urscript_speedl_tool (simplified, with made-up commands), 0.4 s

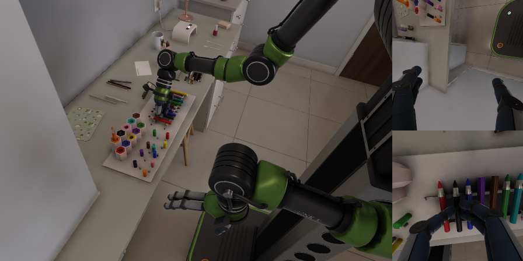R -66 749 751, -1 100 7, 31 -7 95, 6, tips 0 -12 144, 12 11 146, -12 11 146. L 61 579 235, -45 88 15, 84 47 -27, 126, tips 0 75 145, 12 -74 147, -12 -74 147. Base. Camera 785, 8 75 66, 99 -11 0

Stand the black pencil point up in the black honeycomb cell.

right: speedl(in_tool([0.000, 0.000, -0.014, 0.00, 0.00, 0.00]), a=5)
right: rq_move(255)
right: set_thumb([0.000, 0.000, 0.000])
right: set_index([0.000, 0.000, 0.000])
right: set_middle([0.000, 0.000, 0.000])
left: speedl(in_tool([0.000, 0.000, 0.000, 0.00, 0.00, 0.00]), a=5)
left: rq_move(0)
left: set_thumb([0.000, 0.000, 0.000])
left: set_index([0.000, 0.000, 0.000])
left: set_middle([0.000, 0.000, 0.000])
set_base([0.000, 0.000, 0.000])
